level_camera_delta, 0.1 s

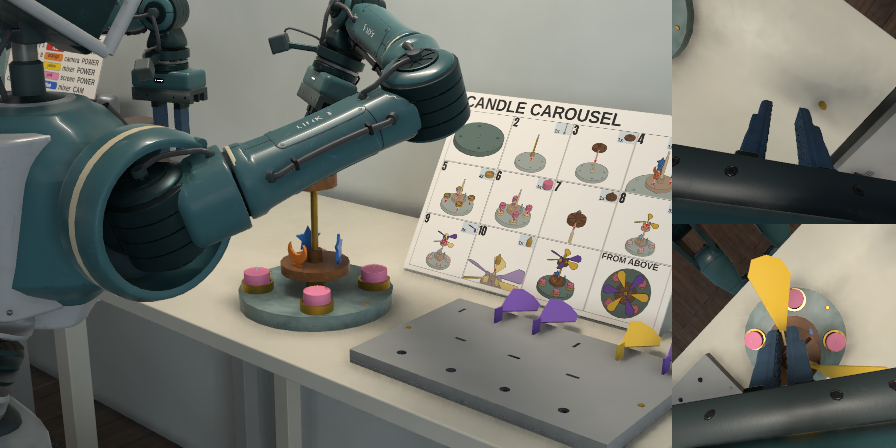R -54 297 1300, -40 91 -10, -25 -1 97, 8. L -261 320 1488, 0 100 0, -89 0 46, 25. Base. Camera 496, 0 29 96, 100 1 0

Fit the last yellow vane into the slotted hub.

R501485499500501500501 L500500500 B500500500
